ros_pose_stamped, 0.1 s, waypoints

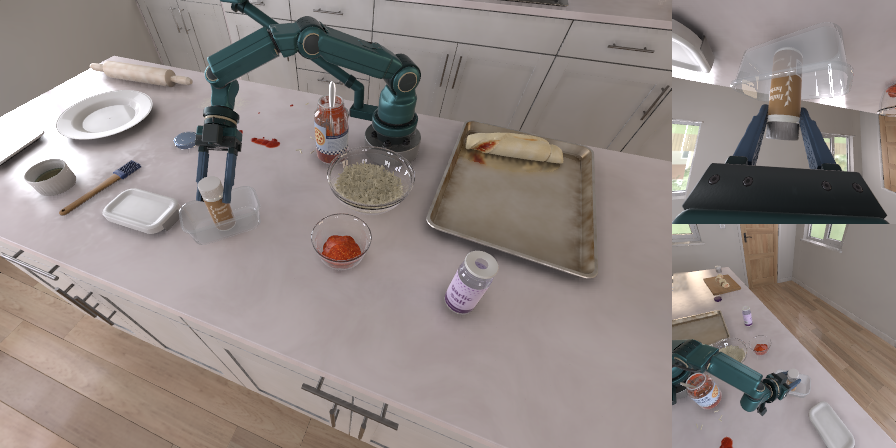R 395 -269 95, 78 21 -59, -27 96 0, 43. Camera 728 135 558, -59 -25 -77, -37 93 -2
pose: {position: {x: 0.3946, y: -0.2689, z: 0.0947}, orientation: {x: -0.121, y: 0.884, z: 0.059, w: 0.448}}
gripper: {position: 0.0428}

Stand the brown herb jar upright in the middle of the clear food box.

pose: {position: {x: 0.3947, y: -0.2689, z: 0.0934}, orientation: {x: -0.121, y: 0.885, z: 0.059, w: 0.447}}
gripper: {position: 0.0798}
